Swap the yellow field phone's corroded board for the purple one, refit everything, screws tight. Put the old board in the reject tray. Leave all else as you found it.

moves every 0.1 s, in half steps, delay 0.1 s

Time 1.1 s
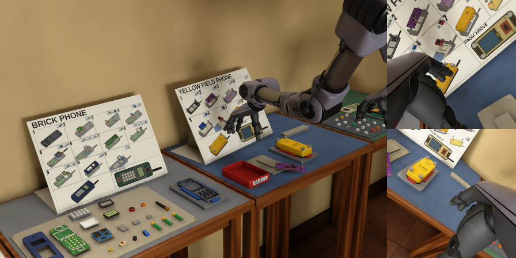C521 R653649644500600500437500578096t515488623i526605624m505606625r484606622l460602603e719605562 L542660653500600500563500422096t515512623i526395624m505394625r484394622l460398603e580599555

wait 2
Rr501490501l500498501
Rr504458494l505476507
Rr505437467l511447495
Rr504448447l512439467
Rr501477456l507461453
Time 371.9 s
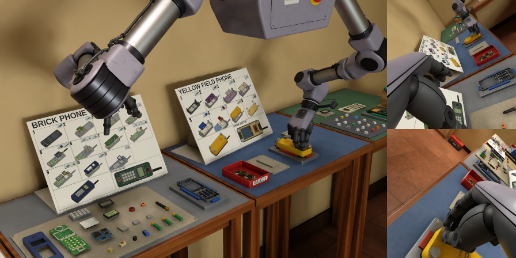C521 R594674654501600500419501441006t514535625i521557626m505554625r489540560l473538555e641576612 L442616575514598511435517426096t515512623i526395624m505394625r484394622l460398603e449564479

R500500500501612502500
R500498500503602501500r500501498l500501498
R499500498503596501500
R500500500503588501500
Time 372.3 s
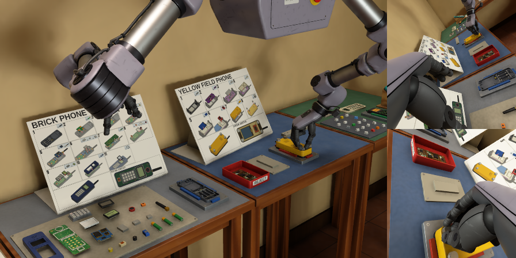C521 R594674654501600499400501509005t514535625i521557626m505554625r488541558l473539553e649570604 L442616575514598511435517426096t515512623i526395624m505394625r484394622l460398603e449564479

R498498501503578501500r500501499l500501499
R498498501503568501500
R498500501502566499500
R498500501504564498500
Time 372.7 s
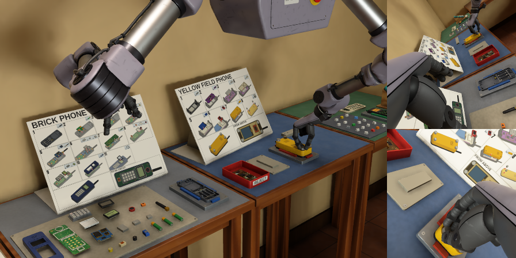C521 R594674654500600499422501563005t514535625i521557626m505554625r488542556l472540551e645573587 L442616575514598511435517426096t515512623i526395624m505394625r484394622l460398603e449564479

R497500499504562498500
R497500499502560499500
R498502501502566499500
R498500501502580499500
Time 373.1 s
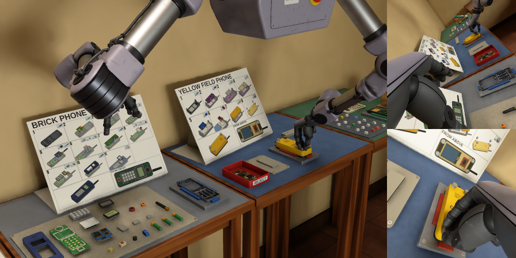C521 R594674654500600499465501594005t514535625i521557626m505554625r488542556l472540551e634579574 L442616575514599511435517426096t515512623i526395624m505394625r484394622l460398603e449564479

R498500501502594499500
R499500503502602499500
R499500503502610499500
R501498502500610500500t504513496i499491497m500497499r500501499
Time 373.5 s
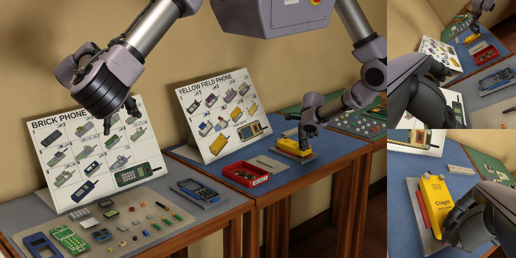C521 R595674654500600500535500594005t514535625i521557626m505554625r488542556l472540551e619586570 L442616574513599511435517426096t515512623i526395624m505394625r484394622l460398603e449564479

R500500500500610500500
R500500500499612498500
R498500501497612499500
R500500500497610499500
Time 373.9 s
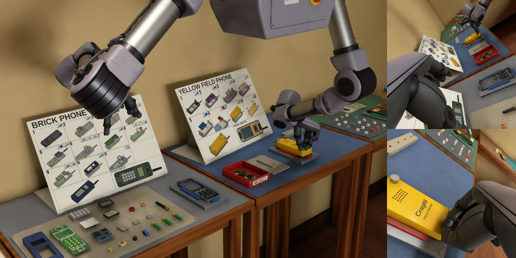C521 R595674654500600501589500547005t515535625i521557626m505554625r488543555l472540551e607593576 L442616574513599511435517426096t515512623i526395624m505394625r484394622l460398603e449564479

R500500500497612499500
R500500500498612501500
R500500500498598501500
R500500500496556500500
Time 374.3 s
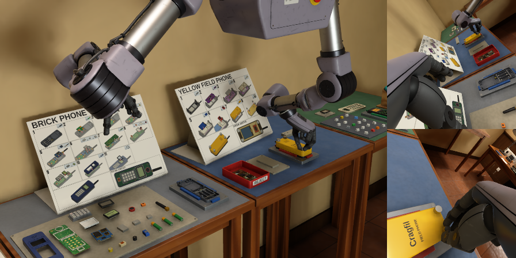C521 R595674654500600501594501467005t515535625i521557626m505554625r488543555l472540551e601597592 L442616575513599511435517426096t515512623i526395624m505394625r484394622l460398603e449564479

hold
R500500500498502501500
hold
Rt502508498i499494498m500499499
R500500500500494500500t500502500i500499500m500499500
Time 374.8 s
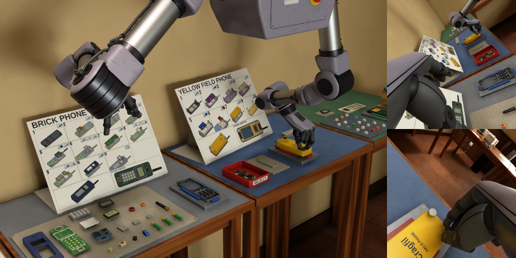C521 R595674654500600500583500445005t515535625i521557626m505554625r488543555l472540551e602597598 L442616575514599511435517426096t515512623i526395624m505394625r484394622l460398603e449564479

R500498500500478500500t500499500i500501500m500501500
R498498501500438500500
R498498501500402500500t500499500i500501500m500501500
R498498501500388500500t500499500m500501500
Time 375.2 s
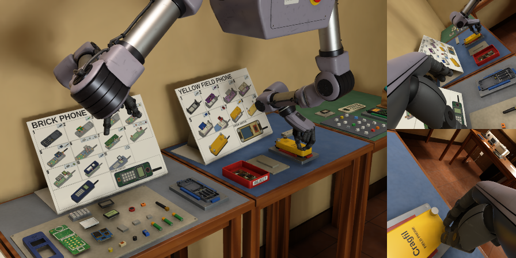C521 R595674654500600500597500474009t515533625i521559626m505555625r488543555l472540551e601597589 L442616575514599511435517426096t515512623i526395624m505394625r484394622l460398603e449564479

R499498503501386502500t500496500i500503500m500504500
R498498501503384501500t500495500i501506499m500510500r500498504l500499503
R498498501503386501500t500497499i500505499m500510499r500497506l500499504
R499498498501386502500i500502499m500506499r500498507l500499505
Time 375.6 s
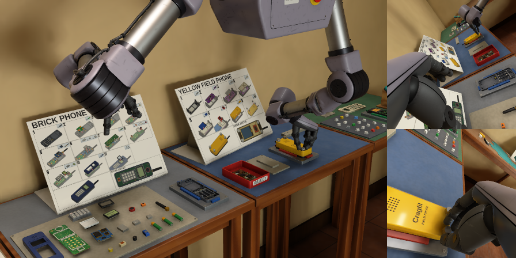C521 R594674654500600500583500556018t515529625i522563626m505562625r488542557l472539553e610591573 L442616575514598511435517426096t515512623i526395624m505394625r484394622l460398603e449564479

R501498497501384502500t500501500m500501500r500499506l500499505
R501500497501386502500m500498501r500500505
R499500498501392502500l500499503
R500498500502410504500m500499500
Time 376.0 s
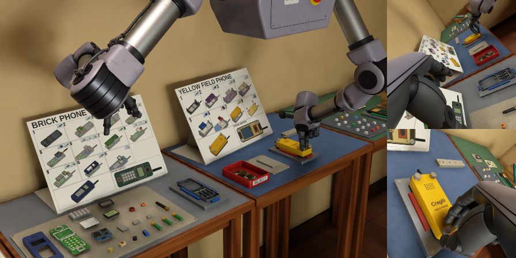C521 R594674654501600499512501599019t515530625i522564625m505564625r489540565l473538558e628582571 L442616575514598511435517426096t515512623i526395624m505394625r484394622l460398603e449564479

R500498500502426504500
R500500500501432502500
R503500501498436501500
R503500501498440501500
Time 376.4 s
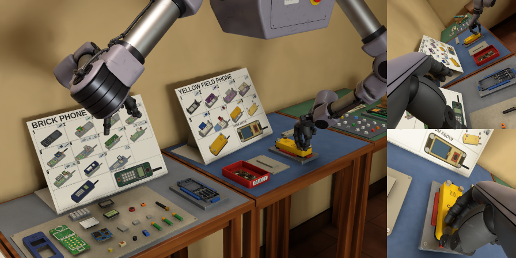C521 R594674653500600500462500592019t515530625i522564625m505564625r489540566l473538560e636578575 L442616575514598511435517426096t515512623i526395624m505394625r484394622l460398603e449564479

R501500502500442500500
R500500500500440500500
R502500499500436500500
R500498500500430500500
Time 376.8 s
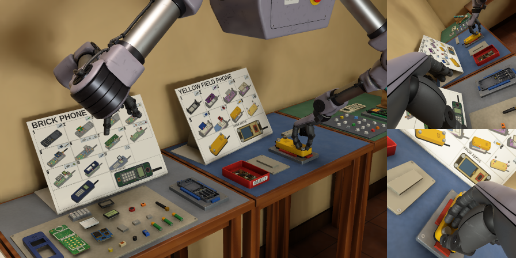C521 R594674654500600501421500562019t515530625i522564625m505564625r489540566l473538560e646572588 L442616575514599511435517426096t515512623i526395624m505394625r484394622l460398603e449564479

R500498500497426499500
R500498500497414499500
R500498500498402501500
R500500500498392501500
